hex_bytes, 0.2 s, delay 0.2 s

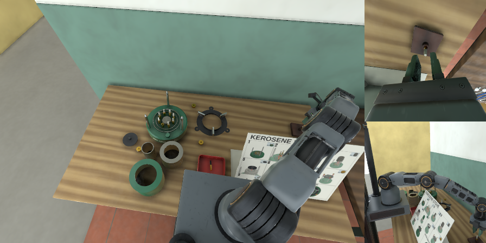R 649 724 442, -1 100 -1, 97 1 26, 24. Base. Head 9 58. Camera 820, 0 85 52, 100 0 0

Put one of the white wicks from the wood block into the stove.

80380086C8127FE80ABDA800800800800800
